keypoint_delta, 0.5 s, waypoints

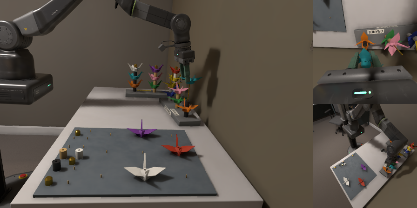R 139 176 943, 21 98 5, -23 0 97, 35. Base. Camera 381, 2 31 95, 100 -7 0

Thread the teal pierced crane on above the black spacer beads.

R500556500499501504501500496 B500500500
